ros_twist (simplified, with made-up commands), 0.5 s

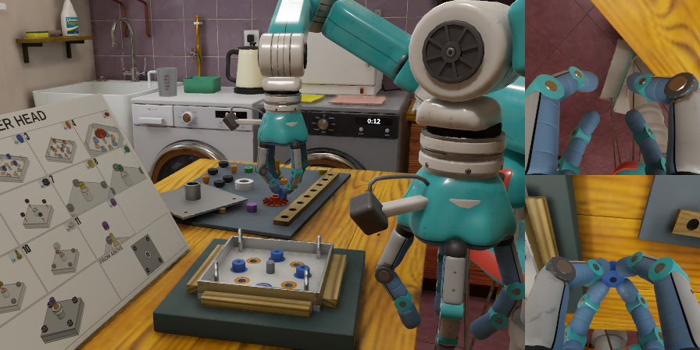R 389 -198 113, 0 0 -100, -94 -33 0, 13, tips 0 -12 122, 13 0 122, 0 14 122, -13 0 122. L 379 301 146, 1 0 -100, 88 -47 1, 38, tips 0 25 123, 25 0 123, 0 -26 123, -25 0 123. Base. Camera 606 666 383, -20 -94 -27, -98 21 -1

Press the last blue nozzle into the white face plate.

right_twist: {linear: {x: 0.087, y: 0.226, z: 0.002}, angular: {x: 0.00, y: 0.00, z: 0.00}}
right_gripper: {position: 0.000}
right_thumb: {thumb_x: 0.000, thumb_y: 0.000, thumb_z: 0.000}
right_index: {index_x: 0.000, index_y: 0.000, index_z: 0.000}
right_middle: {middle_x: 0.000, middle_y: 0.000, middle_z: 0.000}
right_ring: {ring_x: 0.000, ring_y: 0.000, ring_z: 0.000}
left_twist: {linear: {x: 0.000, y: 0.000, z: 0.000}, angular: {x: 0.00, y: 0.00, z: 0.00}}
left_gripper: {position: 0.038}
left_thumb: {thumb_x: 0.000, thumb_y: 0.000, thumb_z: 0.000}
left_index: {index_x: 0.000, index_y: 0.000, index_z: 0.000}
left_middle: {middle_x: 0.000, middle_y: 0.000, middle_z: 0.000}
left_ring: {ring_x: 0.000, ring_y: 0.000, ring_z: 0.000}
cmd_vel: {linear: {x: 0.000, y: 0.000}, angular: {z: 0.000}}
